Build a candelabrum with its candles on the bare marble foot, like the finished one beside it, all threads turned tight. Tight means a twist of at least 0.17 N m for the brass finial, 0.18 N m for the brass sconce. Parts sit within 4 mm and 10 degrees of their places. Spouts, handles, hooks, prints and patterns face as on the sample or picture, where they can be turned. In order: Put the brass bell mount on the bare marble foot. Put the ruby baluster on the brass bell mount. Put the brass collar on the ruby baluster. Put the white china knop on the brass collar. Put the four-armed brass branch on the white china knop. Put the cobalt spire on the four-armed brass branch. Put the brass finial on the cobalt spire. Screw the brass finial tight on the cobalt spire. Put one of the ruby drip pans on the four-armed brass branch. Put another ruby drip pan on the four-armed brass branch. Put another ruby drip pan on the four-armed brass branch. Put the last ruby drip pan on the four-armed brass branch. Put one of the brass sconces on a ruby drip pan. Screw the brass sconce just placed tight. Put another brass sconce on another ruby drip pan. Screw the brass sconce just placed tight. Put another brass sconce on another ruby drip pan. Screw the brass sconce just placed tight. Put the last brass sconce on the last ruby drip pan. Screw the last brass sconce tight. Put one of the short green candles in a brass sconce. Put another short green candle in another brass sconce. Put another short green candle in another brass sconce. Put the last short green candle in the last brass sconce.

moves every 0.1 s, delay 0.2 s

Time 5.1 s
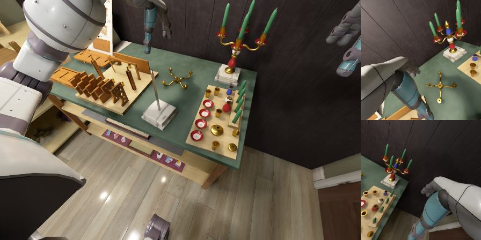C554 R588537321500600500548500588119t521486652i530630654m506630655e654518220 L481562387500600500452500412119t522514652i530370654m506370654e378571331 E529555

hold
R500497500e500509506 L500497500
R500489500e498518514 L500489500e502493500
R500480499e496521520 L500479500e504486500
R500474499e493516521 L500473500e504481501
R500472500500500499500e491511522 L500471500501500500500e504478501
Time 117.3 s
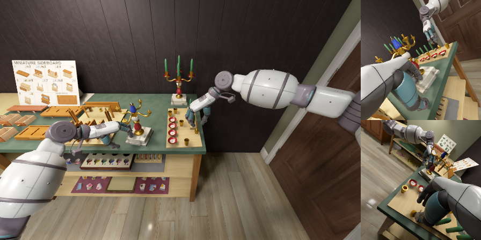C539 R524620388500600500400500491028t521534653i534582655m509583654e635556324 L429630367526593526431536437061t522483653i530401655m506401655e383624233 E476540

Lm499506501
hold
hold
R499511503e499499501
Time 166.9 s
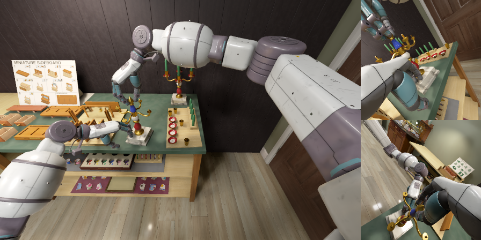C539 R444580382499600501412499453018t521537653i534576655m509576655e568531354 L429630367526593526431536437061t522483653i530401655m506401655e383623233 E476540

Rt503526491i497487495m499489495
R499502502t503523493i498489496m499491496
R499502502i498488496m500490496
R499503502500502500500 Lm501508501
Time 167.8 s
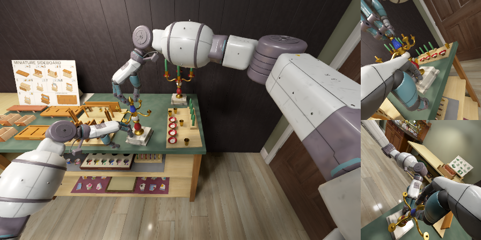C539 R444580382500600500408500462014t521540653i535574655m509575654e570529353 L429630367526593526431536437061t522483653i530401655m506401654e383623233 E476540

R499503502500538500500t503516495m500493497e519468491
R499503502500536500500i499492497
R499503502500535501500t503515495m500494497e504464491
R499503501500534500500t502515496 Lm500508500
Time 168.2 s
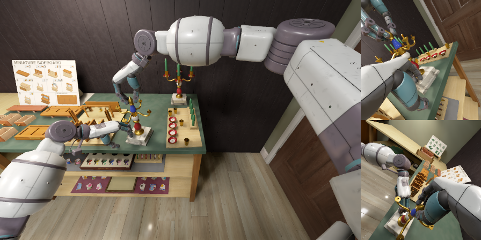C539 R444580382501600500400501503014t520539653i534574655m508575654e578519351 L429630367526593526431536437061t522483653i530401655m506401655e383623234 E476540

R499503501500534500500t503517495i498492497m500493497e494481496
R498503502500535500500t503519495i498490497m500491497e489493500
R499503502500537500500t504519494m500490496
R499503502500538499500
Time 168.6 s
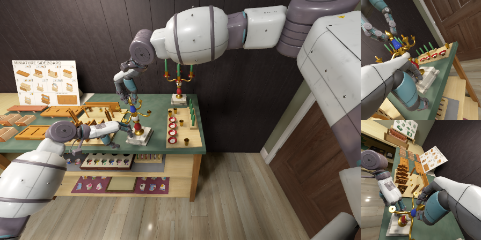C539 R444580382500600499416501555014t519540652i534574654m509576654e578508348 L429630368526593526431536437061t522483653i530401655m506401655e383623234 E476540

R498503502500538498500e468483499
R498503502500538498500t504517495
R498503502501538498500
R499503502500538499500t505516495i498492497m499491496e459489498 Lm501508501
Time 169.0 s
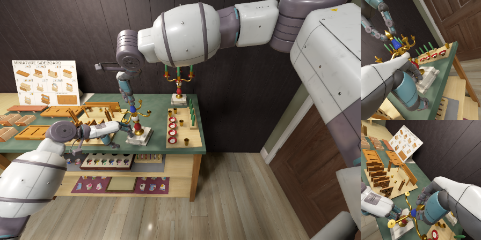C539 R444580381499600499449500586014t520540652i535574655m509576654e570504348 L429630367526593526431536437061t522483653i530401655m506401654e383623234 E476540

R499503502500538499500
R499503502500539498500m499491497
R498503502499539498500t505517495e455497497
R498503502499538498500t505518495i498491497e454492493
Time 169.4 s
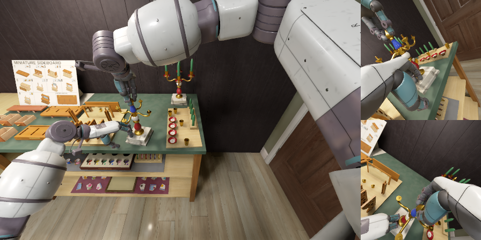C539 R444580381499600500505500600014t519540653i534573654m509575654e556499347 L429630367526593526431536437061t522483653i530401655m506401654e383623234 E476540

R499503502499538498500t506518495
R499503502500533498500e464501495
R499503502500527499500t506517495
R499503502500517499500t506516495
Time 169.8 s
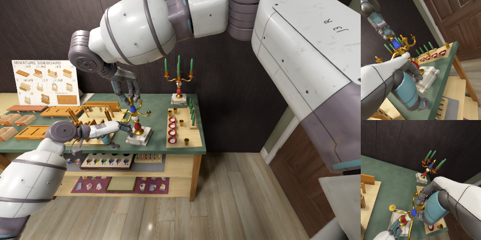C539 R444580382499600500555501583014t519540652i535573654m508575654e540497345 L429630368526593526431536437061t522483653i530401655m506401655e383623234 E476540

Lm500509500
Rt506516496i497492498m500492497
hold
Rt507515496
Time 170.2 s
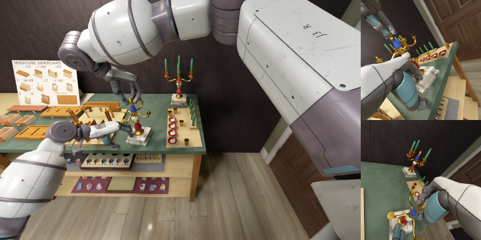C539 R444580382500600501575499566013t519540652i535573654m508575654e532499345 L429630368526593526431536437061t522483653i530401655m506401654e383623233 E476540

Rt504510497i499495498m500495498
Rt501503499i500499499m500499499
R499504502499496500500t500499500i501500500m500501500
R499504502499486500500i500501500
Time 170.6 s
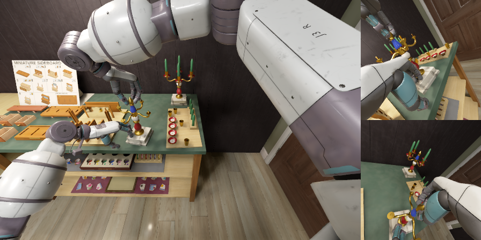C539 R444580382500600501575499566014t519540653i534574655m509575654e532499345 L429630368526593526431536437061t522483653i530401655m506401654e383623234 E476540

R500503502499473500500t500499500i500501500m500501500e524494502
R500502502499458500500i499501500m500501500 Lm500509501
R500501501499448501500t500497500i500503500m500504500e552495504
R500501501499444501500i500504500
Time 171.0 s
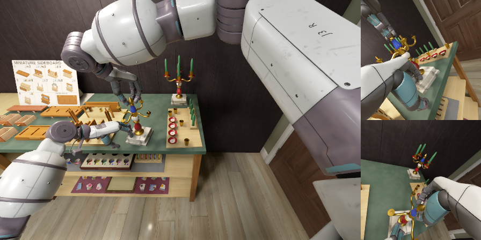C539 R444581382501600500562499578018t519538653i535575655m509577654e537498345 L429630367526593526431536437061t522483653i530401655m506401654e383623233 E476540

R500501502500447501500t502502500i499499499m500501500e558504503
R500502502500455501500t502505500i499498499m501500500
R499501502500467502500i499499500
R499501502499482501500t501500500
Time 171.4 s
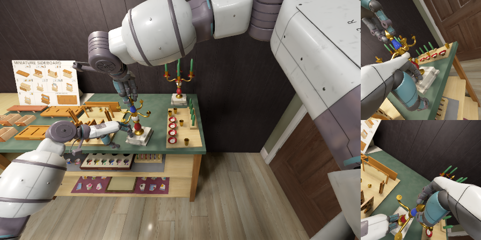C539 R444581381501600500495500600023t520536653i534578655m509580654e557498347 L428630367526593526431536437061t522483653i530401655m506401654e383623233 E476540

R499501502499493501500t501513496i499493498m499493498
Rt503526491i498487496m499487495
Rt503524492 Lm500508500
hold
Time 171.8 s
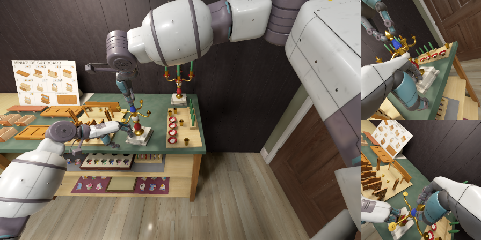C539 R444580381501600500465501594018t521539653i534577655m509579654e566501347 L429630367526593526431536437061t522483653i530401655m506401654e383623233 E476540

R499501503500505500500
R499501504500511500500e490495499
R499501504500515500500t503525491i498488496m499489496e486491498
R499501503500516500500t504529489i498487495m499487495
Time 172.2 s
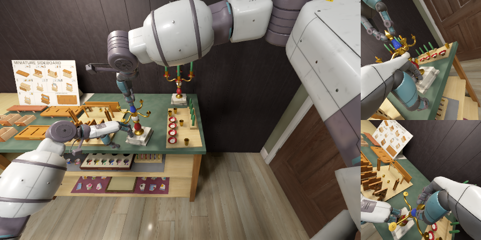C539 R444580381500600500467500594014t521541652i534575654m509577654e566501347 L429630367526593526431536437061t522483653i530401655m505401654e383623233 E476540

R499501503500516499500t505532487i497485495m499486494
R500501504500516499500m499485493 Lm501509501
R500501504500516499500t507532487
R500501504500516500500
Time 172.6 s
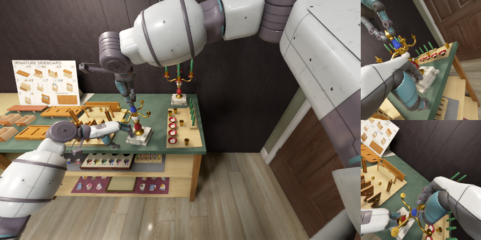C539 R444581381499600500484500599014t519541652i534574654m509577654e561499347 L429631368526593526431536437061t522483653i530401655m505401654e383623234 E476540

R500501503500513500500
R500501503500510499500e489496498
R500501503500507499500
R500501503500506499500
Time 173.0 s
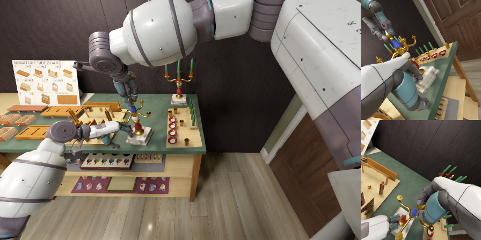C539 R444581381499600500507500600013t519541652i533574654m509577654e555498347 L429630368526593526431536437062t522483653i530401655m506400654e383623234 E476540

R501501504499506500500
R501501504499506500500 Lm500510501
R501501503500506499500
R500501503500505499500
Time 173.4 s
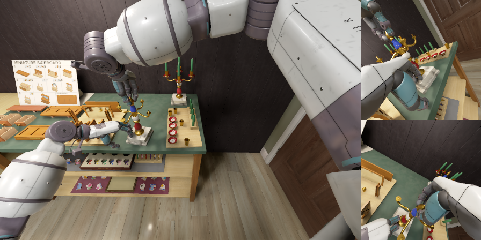C539 R444580381500600500515500599013t519541652i533574654m509577654e552497346 L429630367526593526431536437062t522483653i530401655m506401654e383623234 E476540

R500501503500506500500
R501501503500506500500 Lm500510500
R501501503500506499500t509532487i498485494
R501501503499506499500e493496498
